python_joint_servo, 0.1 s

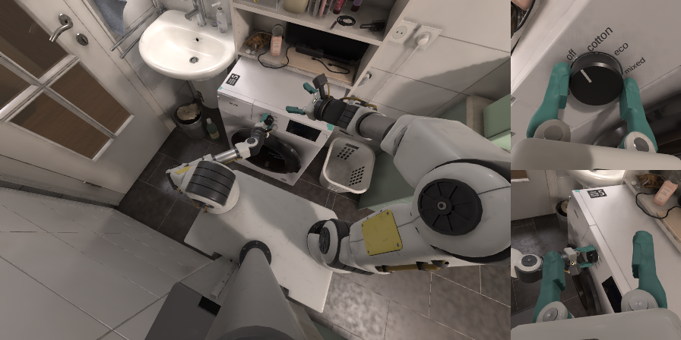R joints -13 1 5 133 -74 -41 23, 423 66 1088, 44 81 -39, 87 -28 41, 72. L joints 96 131 54 120 -35 -41 20, 509 187 803, 97 0 -24, -21 -52 -83, 50. Torso joints 636. Camera -7 24 1512, 33 15 -93, 41 -91 0
right.servo_j([-0.225, 0.021, 0.082, 2.313, -1.300, -0.724, 0.397])
right.gripper.move(0.072)
left.servo_j([1.669, 2.287, 0.941, 2.100, -0.605, -0.716, 0.341])
left.gripper.move(0.050)
torso.move(0.636)

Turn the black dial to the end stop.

right.servo_j([-0.225, 0.020, 0.082, 2.314, -1.301, -0.724, 0.399])
left.servo_j([1.522, 2.123, 0.939, 2.102, -0.617, -0.817, 0.092])
left.gripper.move(0.041)
